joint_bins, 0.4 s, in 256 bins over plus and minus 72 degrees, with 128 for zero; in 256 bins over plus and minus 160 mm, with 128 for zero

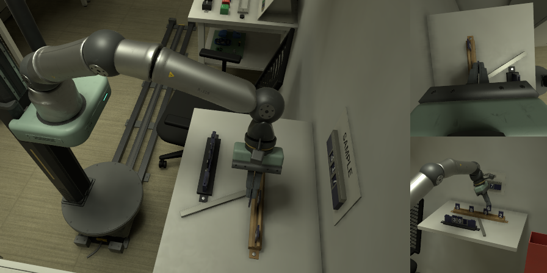R joints 24 54 22 52 -46 75 -89, 704 -267 119, 1 -45 -89, -100 -1 -1, 3. Torso joints 525. Base. Camera 650 -625 785, -10 60 -79, 99 17 0

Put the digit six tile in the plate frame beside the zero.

130 104 128 173 129 114 147 0 128 128 128 128
